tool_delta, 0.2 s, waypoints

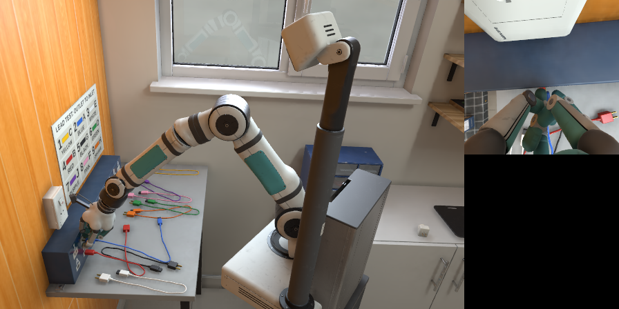R -433 844 933, -52 85 0, 72 44 53, 22, tips 0 24 109, -22 9 81, 14 20 147, 4 -8 129, -24 -7 147. Base. Camera 944, 3 48 88, 100 -5 0

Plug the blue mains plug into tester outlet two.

R496508496501501497507t500504492i503498512m501500500r505496493l500500500
